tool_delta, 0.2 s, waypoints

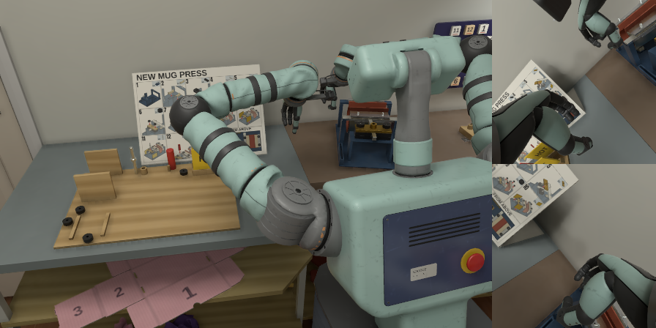R 237 513 1110, 0 100 0, -23 0 97, 19, tips 13 17 90, 14 61 92, 5 36 62. L 114 512 987, 0 100 0, 23 1 -97, 39, tips 13 -14 104, 18 -65 105, 3 -65 105. Base. Camera 688, -2 54 84, 100 3 0

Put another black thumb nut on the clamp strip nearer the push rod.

R500501501500500500501t501500500i499500500m500500499 L500499500500500500501t500500500i500500499m500500500 B471536520
